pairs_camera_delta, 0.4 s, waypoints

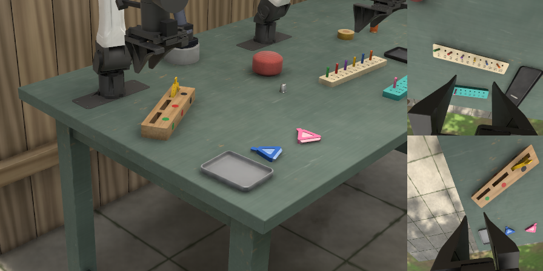R -124 -146 1336, 0 90 44, 72 -31 62, 35. L 431 -294 1715, -3 91 42, 70 -29 66, 75. Camera 653, 3 -89 -46

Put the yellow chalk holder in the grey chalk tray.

R: position x=+31 y=-28 z=+69 rotation rx=-0.4 ry=+20.9 rz=+10.7 grip=-2 | L: position x=+0 y=+0 z=+0
